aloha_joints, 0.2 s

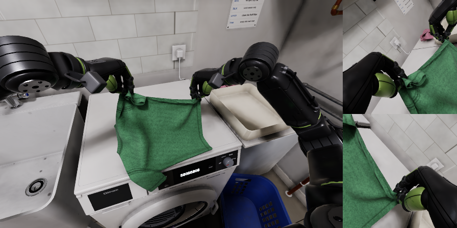R joints 51 56 -22 124 63 -87 28, 472 -243 1013, 20 7 -98, 93 31 21, 0, tips 13 49 121, 23 55 125, 3 58 125, -13 50 122, -28 52 109. L joints 105 37 -83 114 68 -53 47, 482 -15 1079, 27 -26 -93, -68 64 -37, 0, tips 14 -50 120, 24 -56 125, 4 -57 126, -13 -50 122, -28 -52 109. Torso joints 340. Base. Head -18 42. Camera 102 -27 1316, 71 -23 -67, -31 -95 0
[1.834, 0.644, -1.454, 1.994, 1.195, -0.924, 0.819, 0.00, 0.014, -0.050, 0.120, 0.024, -0.056, 0.125, 0.004, -0.057, 0.126, -0.013, -0.050, 0.122, -0.028, -0.052, 0.109, 0.898, 0.972, -0.385, 2.162, 1.106, -1.522, 0.482, 0.00, 0.013, 0.049, 0.121, 0.023, 0.055, 0.125, 0.003, 0.058, 0.125, -0.013, 0.050, 0.122, -0.028, 0.052, 0.109, 0.340, 0.000, 0.000, 0.000, -0.315, 0.732]

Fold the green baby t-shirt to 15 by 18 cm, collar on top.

[1.794, 0.610, -1.479, 1.873, 1.213, -0.896, 0.725, 0.00, 0.020, -0.077, 0.103, 0.019, -0.035, 0.115, 0.004, -0.044, 0.120, -0.013, -0.051, 0.122, -0.028, -0.052, 0.109, 0.926, 0.896, -0.460, 2.061, 1.022, -1.510, 0.460, 0.00, 0.020, 0.077, 0.103, 0.019, 0.035, 0.115, 0.005, 0.045, 0.120, -0.013, 0.050, 0.122, -0.028, 0.052, 0.109, 0.340, 0.000, 0.000, 0.000, -0.315, 0.732]
